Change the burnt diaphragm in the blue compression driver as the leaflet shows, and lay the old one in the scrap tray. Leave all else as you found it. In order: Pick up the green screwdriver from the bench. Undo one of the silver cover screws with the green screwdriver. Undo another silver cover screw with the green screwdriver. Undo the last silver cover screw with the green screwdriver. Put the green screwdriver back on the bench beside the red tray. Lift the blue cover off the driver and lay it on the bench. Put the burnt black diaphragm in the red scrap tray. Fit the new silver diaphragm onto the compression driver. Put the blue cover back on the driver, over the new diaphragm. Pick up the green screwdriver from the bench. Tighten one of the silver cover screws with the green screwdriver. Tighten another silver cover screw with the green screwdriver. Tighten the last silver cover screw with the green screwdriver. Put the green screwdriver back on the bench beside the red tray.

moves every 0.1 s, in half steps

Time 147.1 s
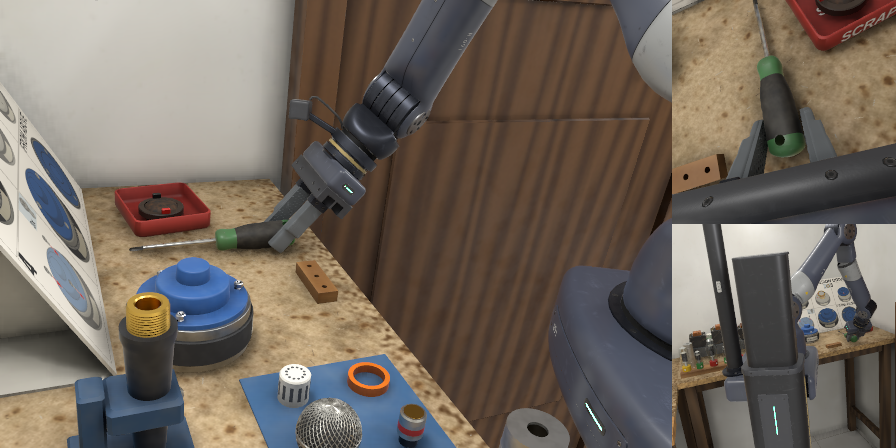C525 R492595439439577479467500594033e548472426

hold
hold
hold
R499482498502498495500
R499462496505496485500
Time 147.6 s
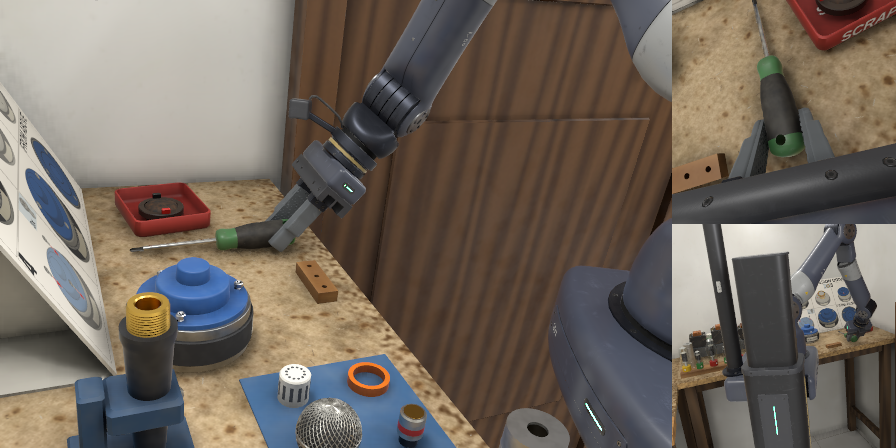C525 R492594439441578479467500594033e548471425

R493442494509490475500
R491428495513486467500
R491424495517484461500
R491422495521484455500
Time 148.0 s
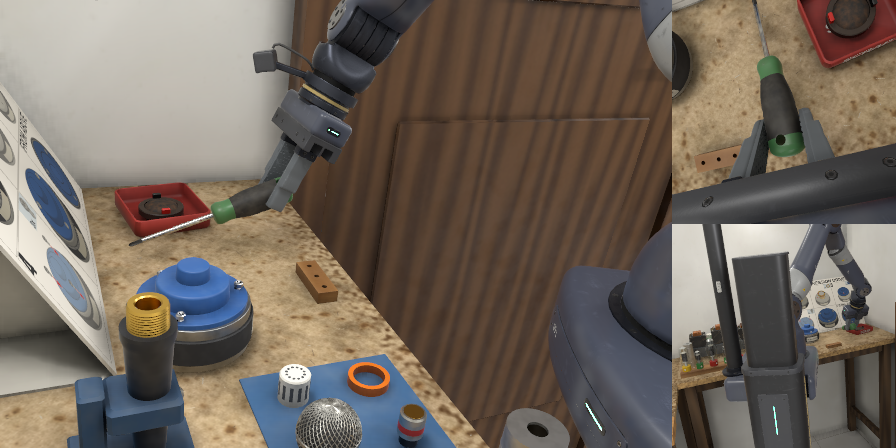C525 R490579437463591483457500591033e550460412

R491424495525484454500
R490422496528482450500
R490428496529480450500
R488432498534480450500
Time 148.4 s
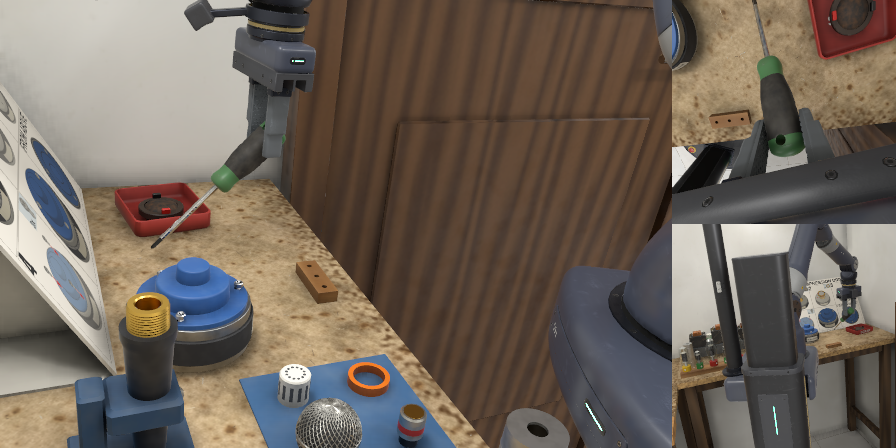C525 R488563436501600500445500584033e547456400

R490444496535482452500
R488452496535480454500
R487464494538480455500
R487476494541480456500
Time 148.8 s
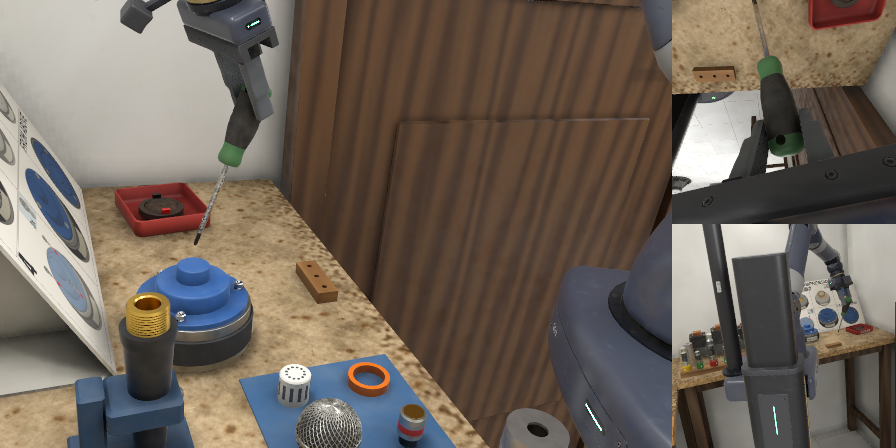C525 R485552435533590530434500575033e536461392

R488490496541482458500
R488502496538484461500
R492514497529488471500
R497518497517494484500
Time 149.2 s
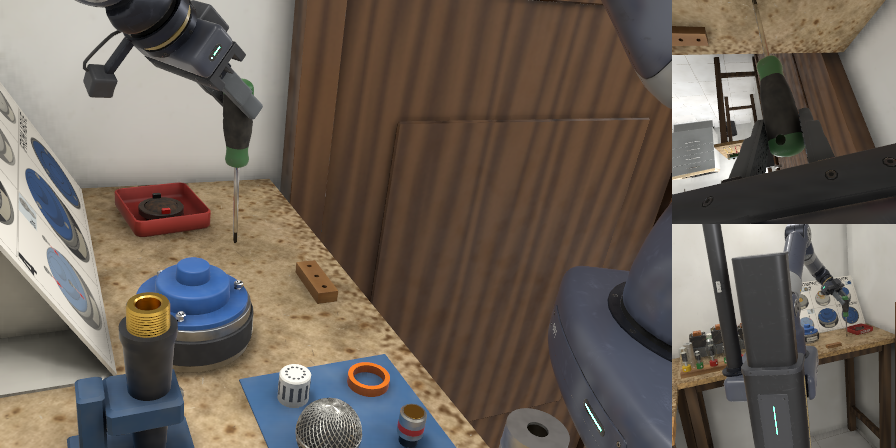C525 R482552434550565557425500566033e524471386

R502510499507498495500
R503502501
hold
hold
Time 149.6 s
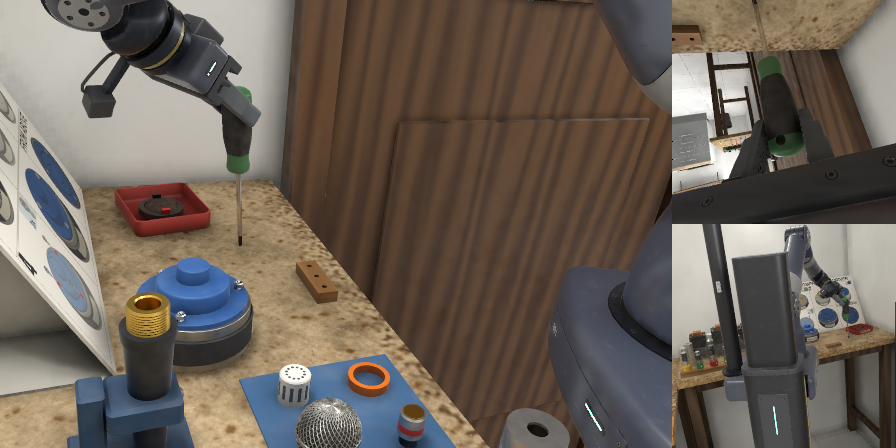C525 R482554434551562559425500566033e522473386

R503506501500500500505
R503512501
R501512497497500503500
R499514496492500507500
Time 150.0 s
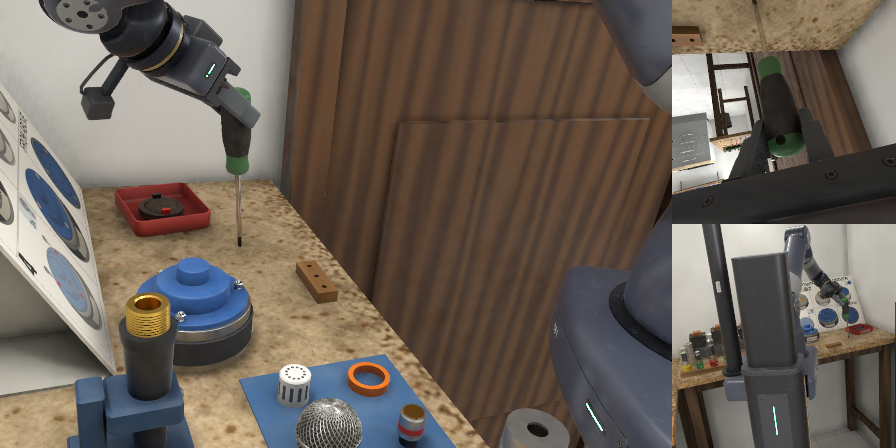C525 R482554434551562559425499566033e522473386

R498518494485500510505
R498520494482500514500
R498520494481500516505
R496522495479500517500
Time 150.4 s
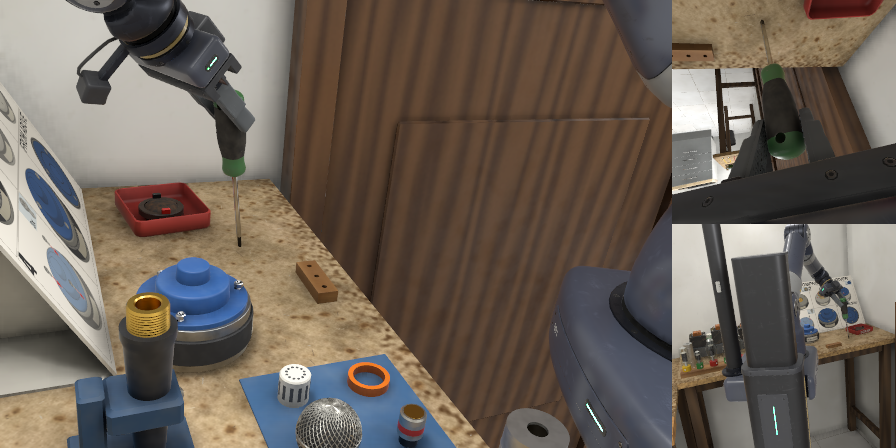C525 R480555432544573552424499565033e525470386

R498522494477500518500
R499520496476500520500
R499520498476500520500
R499518498476502520505
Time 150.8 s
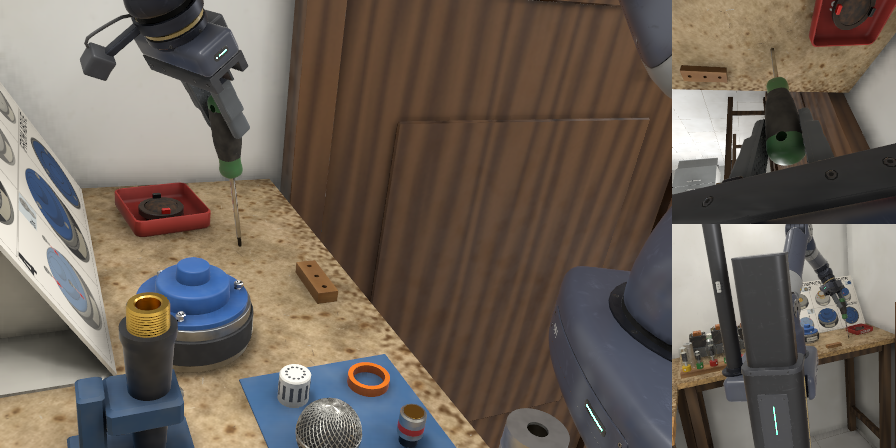C525 R479557431534586539424500565032e530466389

R499518496477502522500
R499516498477500522500
R499516498476500520500
R500516500480500519500
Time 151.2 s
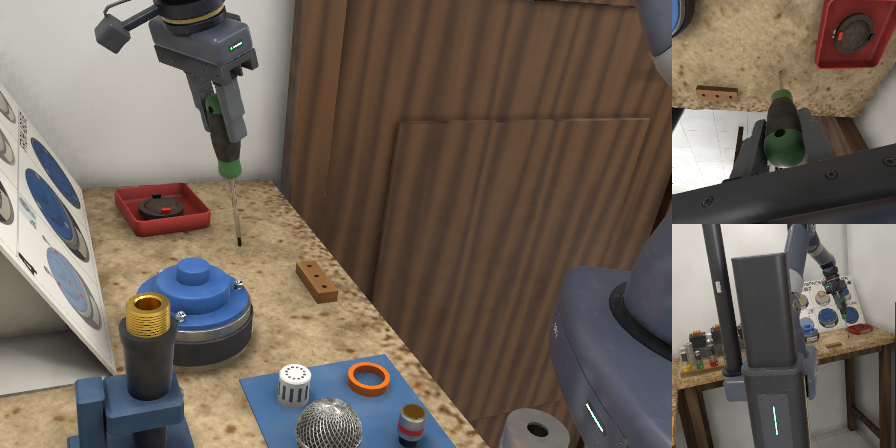C525 R478559430521595523425500566032e535462392

R503516501483500516500
R503516501486500512500
R503516501490500508500
hold
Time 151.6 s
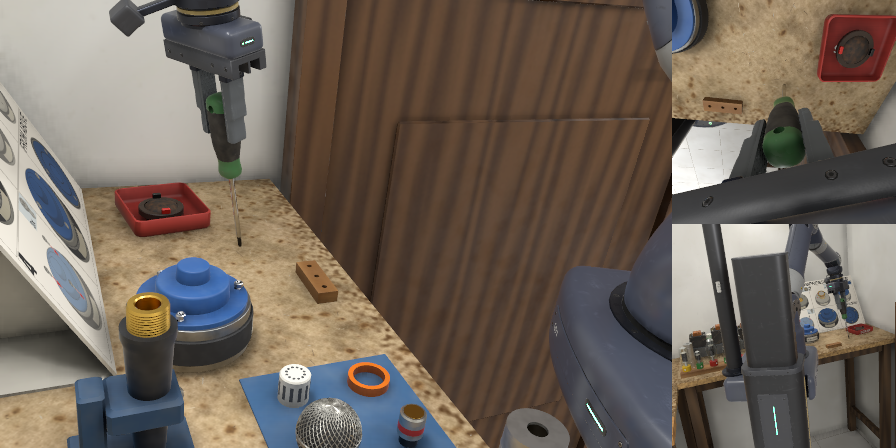C525 R478559429512598514425500566032e538460394

hold
R503494503498500501490
R504468500498498501500
R504426490498490501500
